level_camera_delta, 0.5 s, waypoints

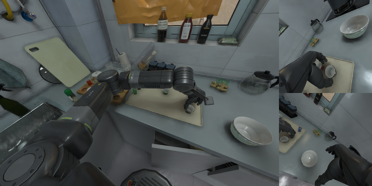R 411 218 99, 0 100 0, 52 0 86, 96, tips 15 -12 123, 21 106 124, 4 106 125, -13 107 122, -28 104 102. L 241 409 303, 0 100 0, -91 0 -41, 60, tips 15 -9 124, 24 -84 126, 6 -84 125, -10 -40 66, -21 -39 60. Base. Head 32 37. Camera 1272, -6 70 71, 100 8 0

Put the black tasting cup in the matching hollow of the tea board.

R500500500 L498501501500500500499t500500500i500500500m500500500r500500499l501500499 B500500500
